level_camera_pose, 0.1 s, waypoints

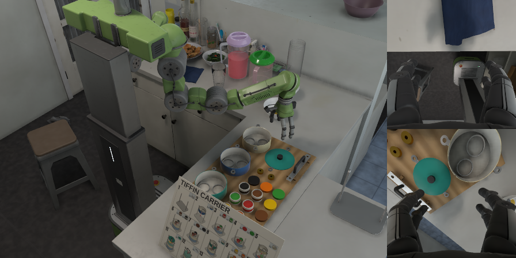R 347 1114 1256, 0 100 0, -25 0 97, 105, tips 18 -61 147, 18 61 147, -18 61 147, -18 -61 147. L -217 1102 1865, 0 100 0, 75 0 -66, 126, tips 18 74 147, 18 -74 147, -18 -74 147, -18 74 147. Base. Camera 1253, -3 66 75, 100 5 0
R587778564500600500475500597105t500500500i500500500m500500500r500500500 L446775716500600500575500434126t500500500i500500500m500500500r500500500 B500500500

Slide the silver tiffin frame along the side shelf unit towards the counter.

R597778544500600500499500600086t500507500i500486500m500486500r500514500
